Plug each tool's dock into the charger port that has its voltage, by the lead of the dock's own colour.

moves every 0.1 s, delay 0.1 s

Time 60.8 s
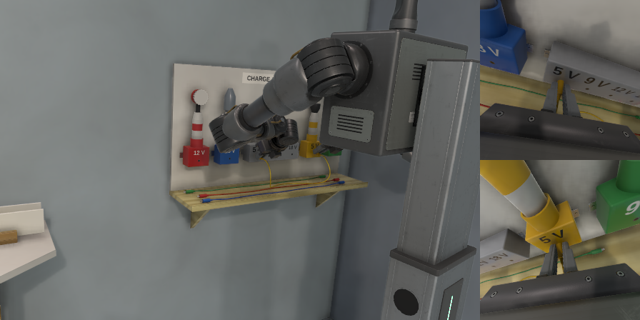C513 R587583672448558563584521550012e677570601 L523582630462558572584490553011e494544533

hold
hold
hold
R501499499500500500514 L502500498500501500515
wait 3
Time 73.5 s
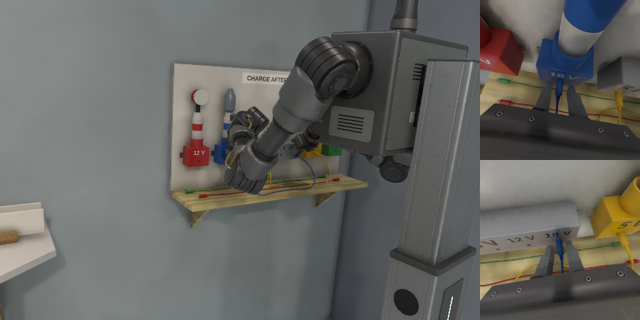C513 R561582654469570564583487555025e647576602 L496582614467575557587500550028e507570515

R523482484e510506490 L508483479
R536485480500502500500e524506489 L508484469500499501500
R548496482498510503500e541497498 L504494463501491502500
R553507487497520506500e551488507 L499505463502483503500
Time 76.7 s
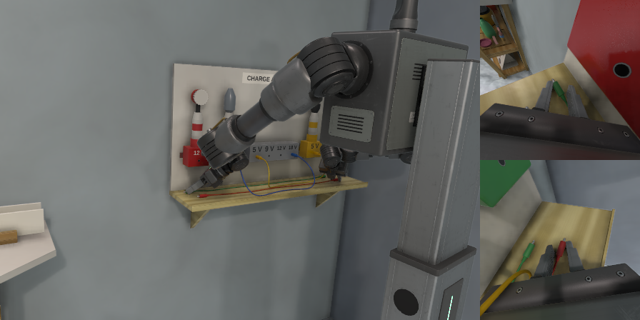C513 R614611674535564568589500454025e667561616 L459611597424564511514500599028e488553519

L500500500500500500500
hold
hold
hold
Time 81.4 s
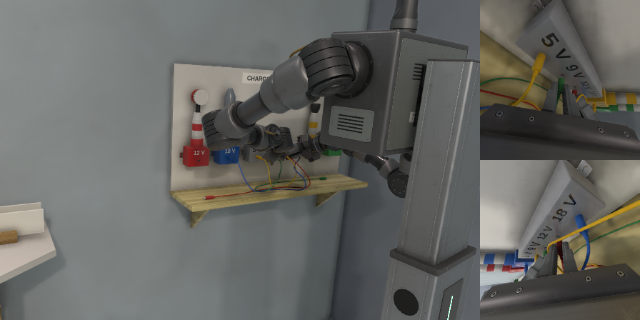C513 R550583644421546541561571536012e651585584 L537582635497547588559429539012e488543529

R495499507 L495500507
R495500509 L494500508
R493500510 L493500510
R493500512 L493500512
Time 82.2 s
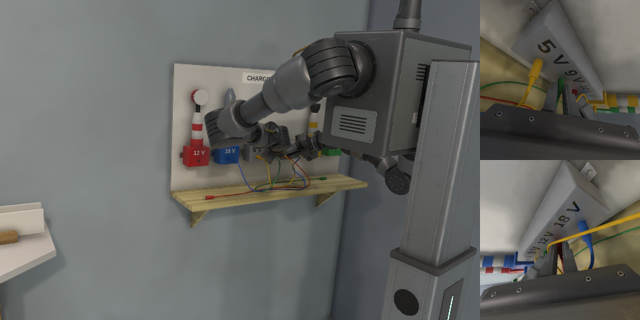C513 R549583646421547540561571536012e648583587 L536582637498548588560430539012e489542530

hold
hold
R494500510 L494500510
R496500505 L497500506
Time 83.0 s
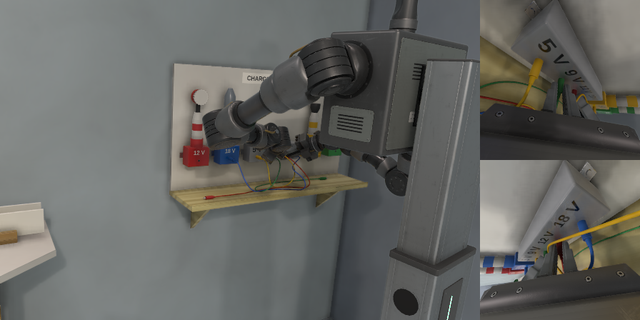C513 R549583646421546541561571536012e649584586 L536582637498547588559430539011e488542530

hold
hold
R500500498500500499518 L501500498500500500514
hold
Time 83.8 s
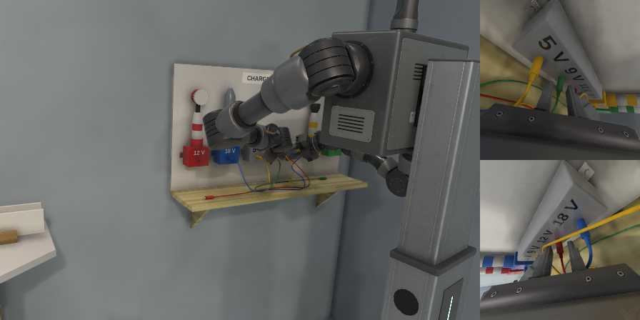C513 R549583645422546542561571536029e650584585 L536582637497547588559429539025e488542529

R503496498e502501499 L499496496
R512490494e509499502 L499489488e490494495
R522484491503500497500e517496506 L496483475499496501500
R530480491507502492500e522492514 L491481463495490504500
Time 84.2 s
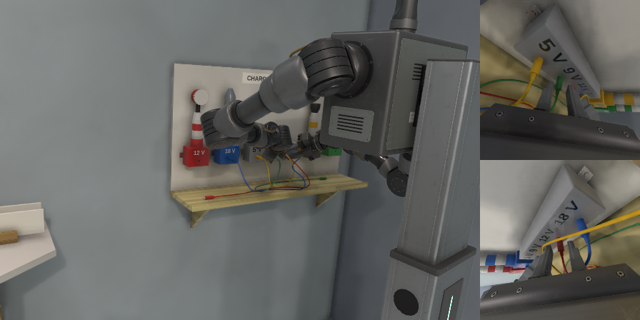C513 R552581644422546542561571536029e651584585 L536579634497547588559429539025e487542528

R540488498508506488500e525492513 L483487453493484507500
R550502509505511488500e529494503 L470496447493478508500
R552520520499516489500 L458508444492475507500
R544533526493521490500 L450517447489474505500
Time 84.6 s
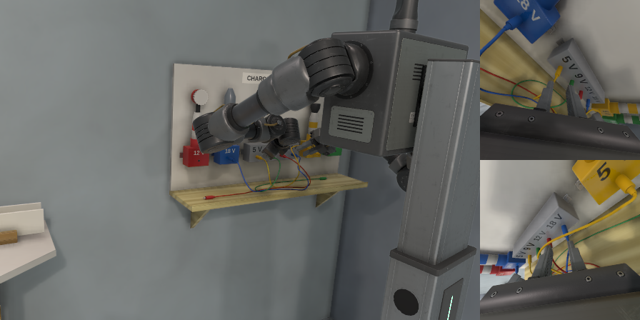C513 R568578645434553553574558534030e660582589 L527575615473553581553438558025e483544522

R533538528492523489500 L449524454486476503500
R522534525495521486500e508493511 L453525465484479502500
R516529522498518484500e522474543 L458525472484481501500
R515524520501516483500e525456567 L464523479484484501500
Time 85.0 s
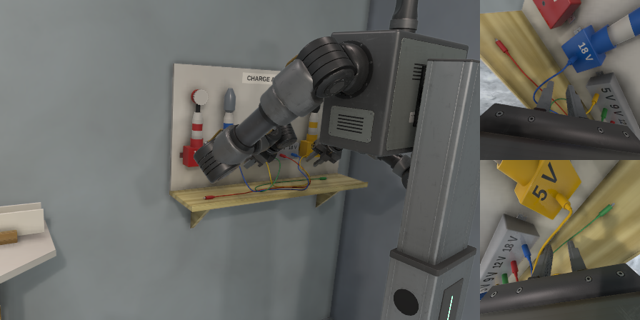C513 R580591654460566563588546507030e664582586 L508583599450564559535453581025e487560509

R515521518503514484500e512451568 L469522484484486502500
R514517517504512484500e496458556 L471520486484488502500
R512515517506511483500e482468542 L470522486483488501500
R510514517507511482500e473477532 L469523488482488501500
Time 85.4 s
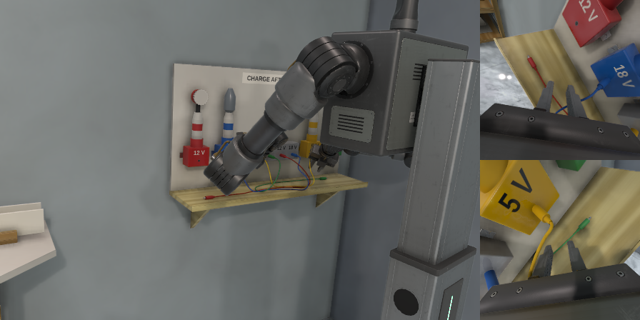C513 R586599662488569571596526491030e670564612 L496592593440573534519472594025e494567506

R510512518507511482500e471484524 L471522492482488502500
R510511517506509484500e474489515 L475519496485490502500
R509508515505507488500 L480516498489492502500
R508504513504505492500 L484513499492495502500
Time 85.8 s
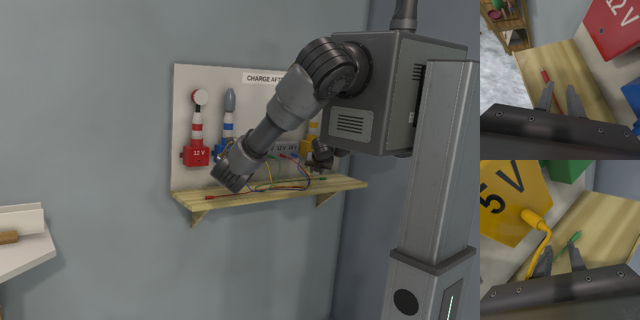C513 R590603669513562577598505480030e660556622 L485600590436576508505494600025e499567512

R505502509502503495500 L489508500495497501500
hold
hold
hold
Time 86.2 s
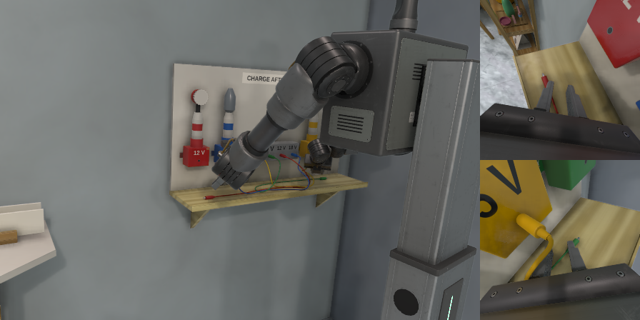C513 R592604672520559578597500476030e656555624 L482603590435576501501500600025e499565515

hold
hold
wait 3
R499499496504503498497 L501499499501501499500
R499499492507505497500 L502498498502502498500
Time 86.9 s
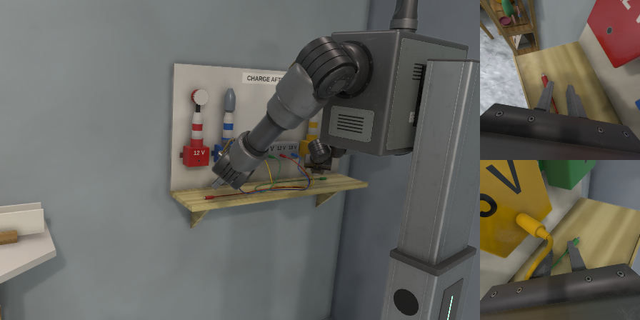C513 R592604672519559578597500476030e656555624 L482603590435576501501500600025e499565515

R498501488507503502500 L502498498503502497500
R499502486505502507500 L502499498503502497500
R502501490502508505500 L503498498503503497500
R505500495501515499500 L505498497
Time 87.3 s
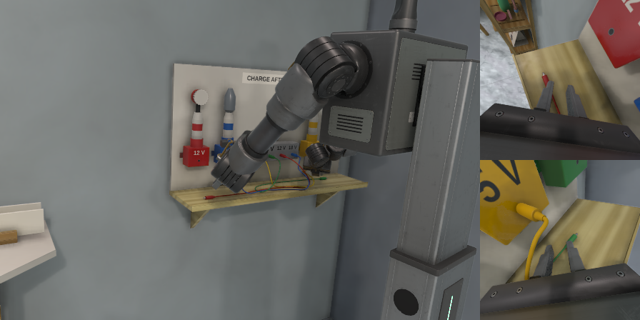C513 R591604668522553582596504472027e653552626 L482603589437578505504497600025e499567512

R505499498500517495500 L509501494499498502500
R504499500500514494500 L512505491495494505500
R507505510500509496500 L502510490495494505500
R511512519 L488513490
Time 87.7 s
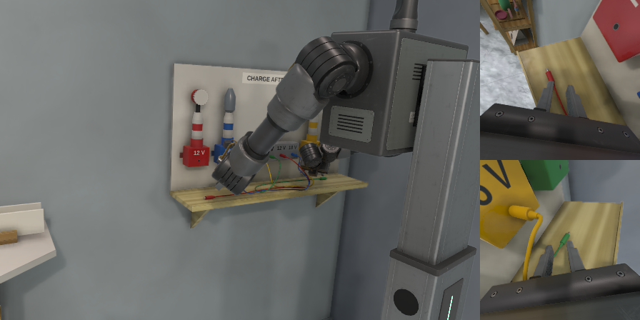C513 R593604667539551577589501454027e646557623 L486603587436577503502498600025e500568512

R514514522 L480515490
R512512517 L481515492
R509510510 L486513495
R506508505 L492510498
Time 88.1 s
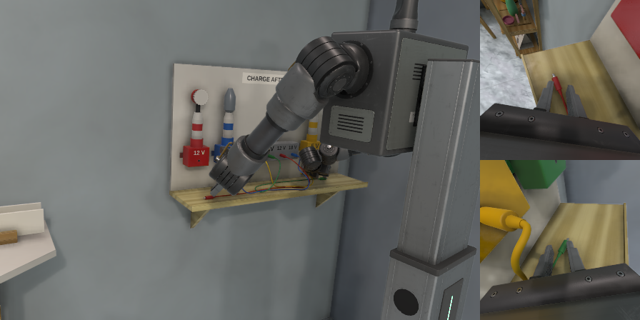C513 R598609674543550575587500451027e647557623 L480608584434575500500500600025e497568509

hold
hold
R500500500 L500500500
R500500500500500500474 L500500500500500500475
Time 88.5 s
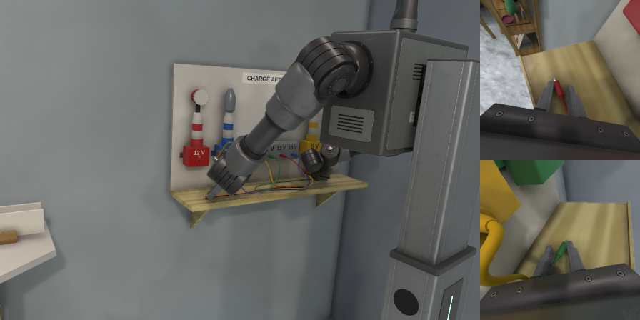C513 R599611676542550575587500451027e647556624 L478611583434575500500500600025e497568508

hold
R500500500
L500500500
hold
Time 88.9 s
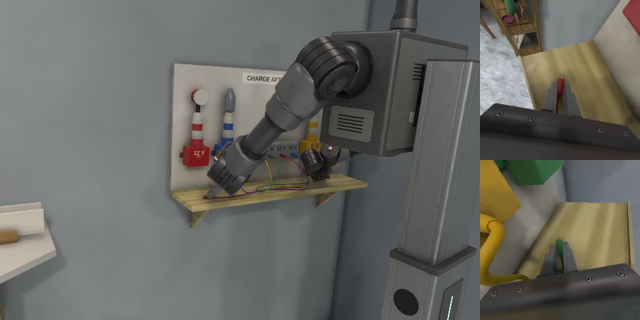C513 R599611676542550575587500451012e647556624 L478611583434575500500500600012e497568508

hold
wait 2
R504496491500498500500 L502494498500502500500
R509492482498496501500 L504487497500505500500
R515488475494493503500 L505482496500510501500
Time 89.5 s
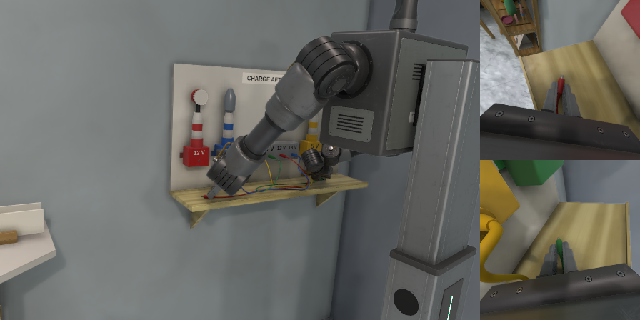C513 R600610674541550576588500452012e648556624 L478610583434575501501500600012e496568508

R517486474489489506500 L505482496500514502500
R519484478486484510500 L503480495499519503500
R519482485486482512500e565510469 L501479497499521503500
R517482495490482510500e555510466 L498478499499519503500e488499482
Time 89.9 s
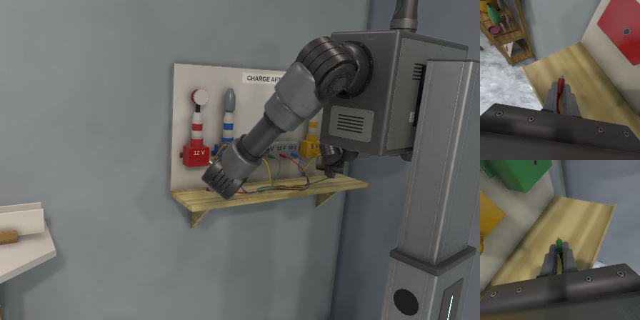C513 R606605664523565572595503468012e667558618 L480602581434574514522501597012e493569502

R512485502495484508500e538512465 L496478501498515502500e493500487
R507487505498485507500e523522457 L495479502498514501500
R507487507500485505500e509535444 L494480504498514500500
R509485511504483503500e495541438 L494479506498515500500
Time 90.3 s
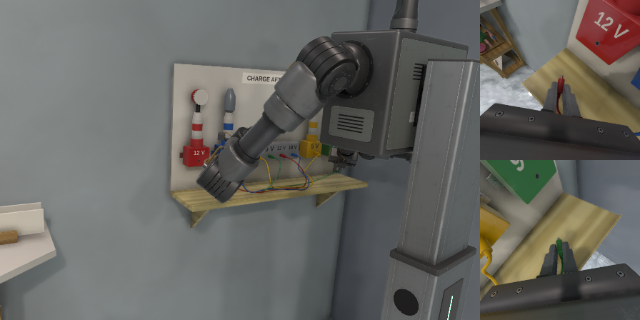C513 R611599665499572569599512489012e683565603 L479594582437573527543504590011e491569496

R511483514507483502500e477540439 L493478508497515500500
R513484516508483500500e472530455 L493480508496516501500
R515482519511481497500e494508483 L491483510496518501500
R515479522513480495500 L492487511497519501500
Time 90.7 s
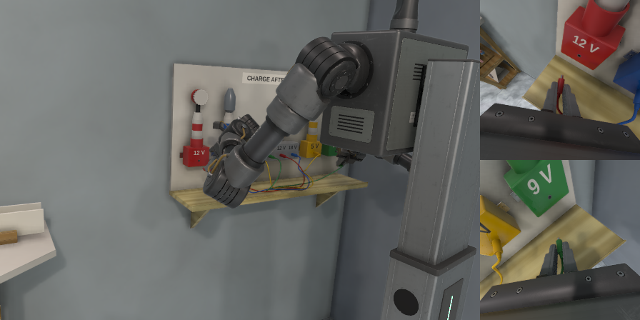C513 R615592670481566573598514514012e675581579 L476586585444574536561508578011e495573495

R512479522514481495500 L493490511497518502500
R508481519513483496500 L495493510498516503500
R504485516510485498500 L494497508498514502500
R501488513507487499500 L494499507499512501500
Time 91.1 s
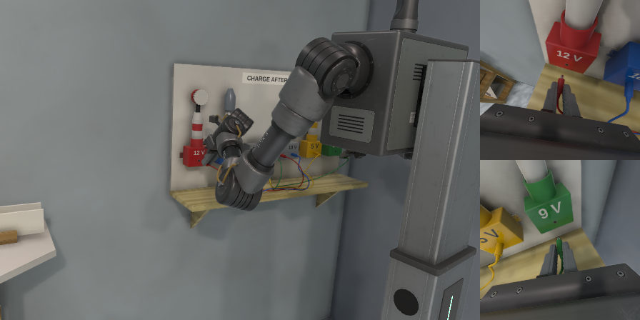C513 R619585678466555576592502539012e684577581 L473582589452575546578512561011e502576497

R498492511505490500500 L495500507499509501500
R497496509503493500500 L496500506500506501500
R498498506
R499499502 L499499501
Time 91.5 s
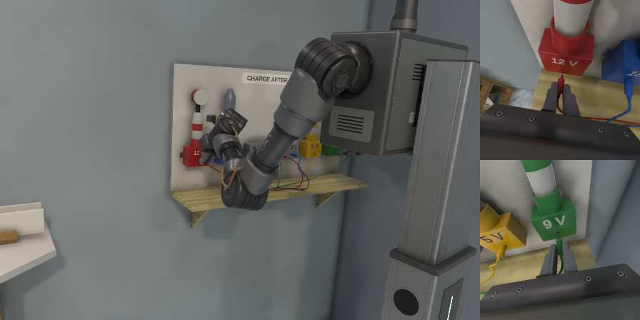C513 R618582682456550575586500551012e689572585 L471582592457575551584514552011e506577499

hold
hold
R498500503 L498500503
R496500507 L496500506
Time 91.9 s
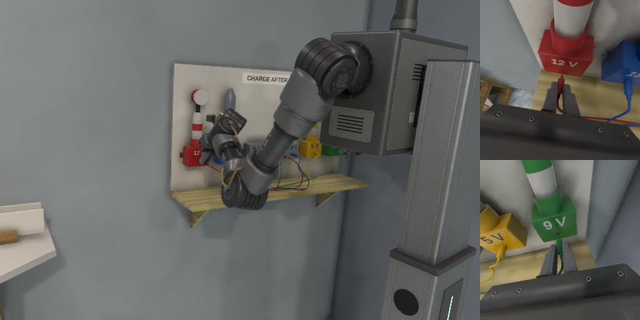C513 R618582682456550575586500551012e689572586 L471582592457575551584514552011e507577500

R494500508 L494500508
R494501507500499500500e492502505 L495500508
R495500507 L496500507
R496500507 L496500507
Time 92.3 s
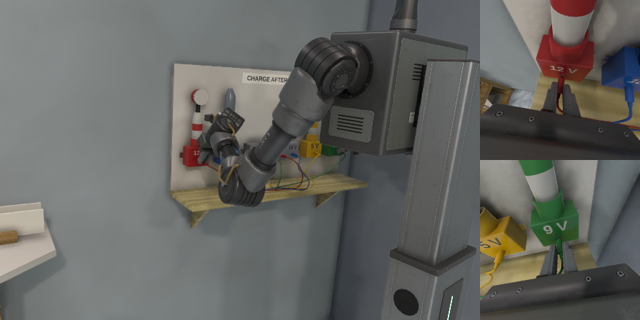C513 R617582685456550574586500551012e687572588 L470582595457575550584514552011e504576501

R494500509 L495500509
R493500509 L494500510
R493500509 L493500511
R493500509 L493500511
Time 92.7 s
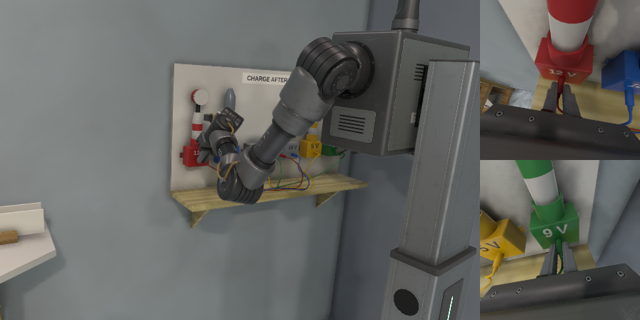C513 R616582687456551574586500551012e685572590 L469582596457575550584514552012e503574503

R493500510501500501500 L493500512
R492500512 L492500513
hold
L492500514
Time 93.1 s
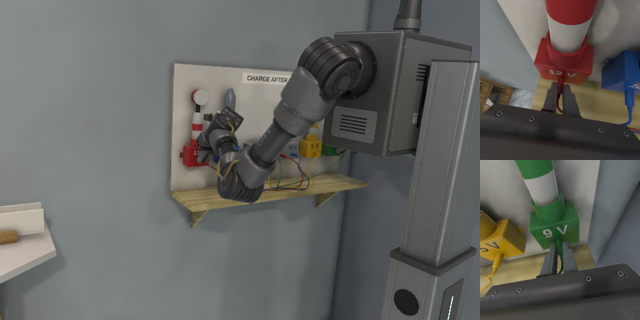C513 R616582687456551574586499551012e684572591 L469582596457576549584514552011e503574504

hold
hold
R494500508 L494500509
R497500504 L497500505
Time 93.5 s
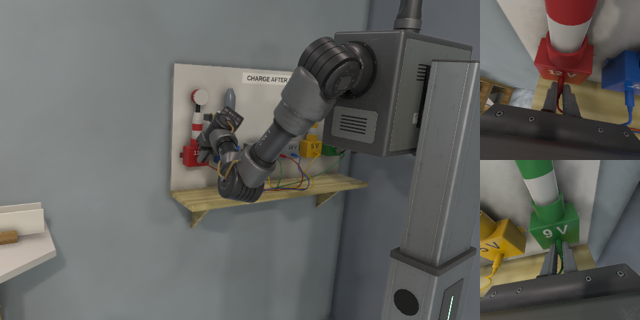C513 R616582687456551574586499551012e684572592 L469582596457576549584514552011e503573504

R499500501 L499500501
R500500498 L501500499
R500500498 L501500498
hold
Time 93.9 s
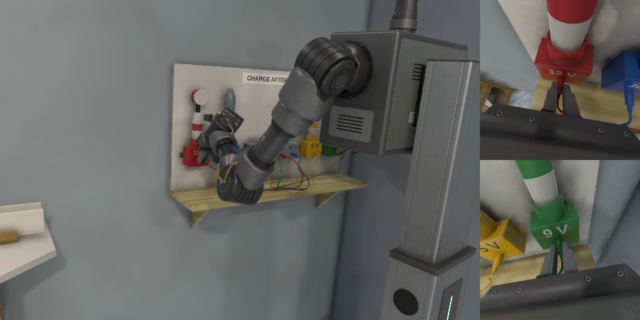C513 R616582687456550574586500551012e686572590 L469582596457575550584514552011e503575503

hold
R500500498500500500513 L501499499499500500513
hold
L501499498
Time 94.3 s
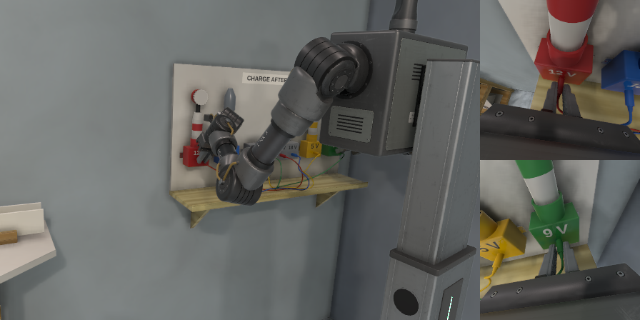C513 R616582686456550575586500551021e686572589 L469582596457575550584514552011e503575502

hold
R501498499 L501499499
R504490496500501500500 L504491496
R510480491500503500500 L508481490
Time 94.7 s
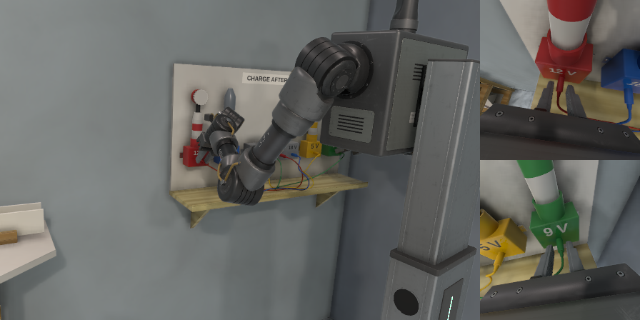C513 R616582686456550575586500551025e686572589 L469582595457575550584514552024e504575502

R520472484500509500500e513494496 L515472481
R528470478500515500500e513495493 L519469473
R531472477500516500500e516493494 L520473470e542509509
R530478480500514500500 L517479471
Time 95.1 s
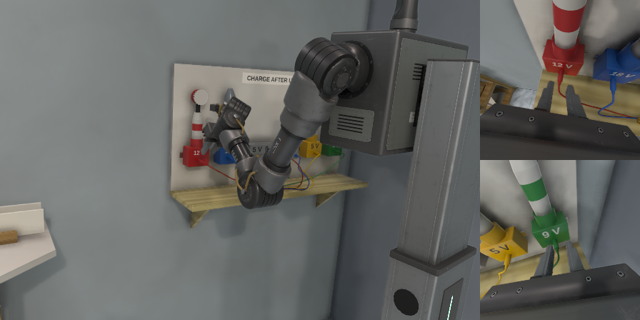C513 R624571679467550580592500539025e691570588 L475571588457575551585514552024e517578507

R524485485500509500500 L513485477
R517491489500506500500 L510490484
R509496494 L506495491
hold
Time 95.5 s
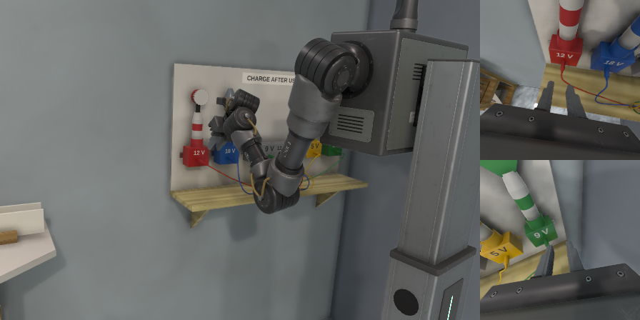C513 R633566673476550584596500528025e699565587 L480566579457575550584514552024e529580509

hold
hold
R500500500
hold
hold
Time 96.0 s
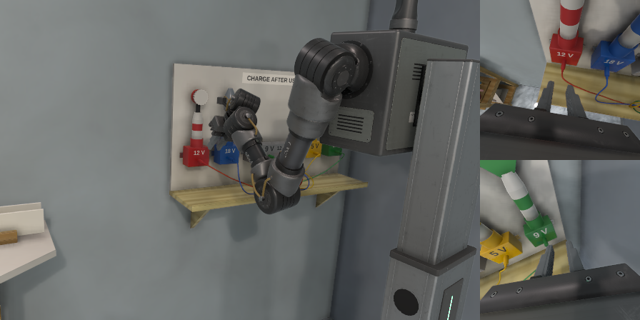C513 R633566673476550583596500527025e700564587 L480566579457575550584514552024e529580509

hold
hold
hold
hold
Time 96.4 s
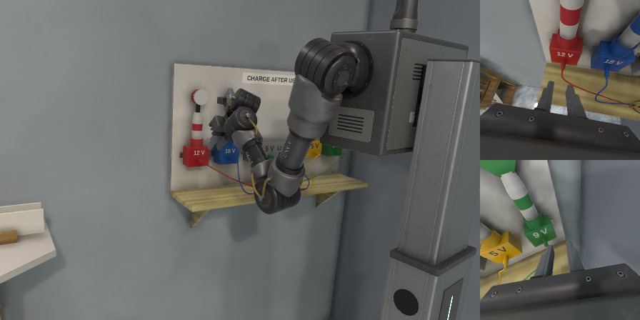C513 R633566673476550583596500527025e700564587 L480565579457575550584514552024e529580509

hold
hold
hold
hold
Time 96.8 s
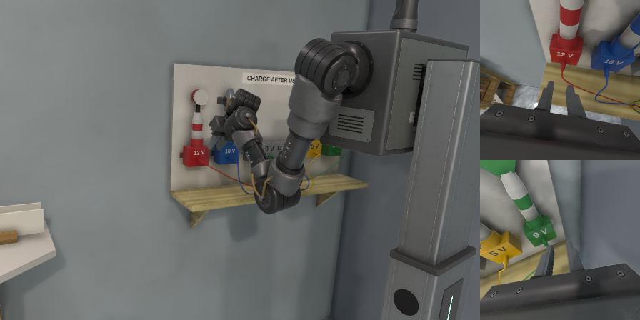C513 R633566673476550583596500527025e700564587 L480565579457575550584514552024e529580509

done
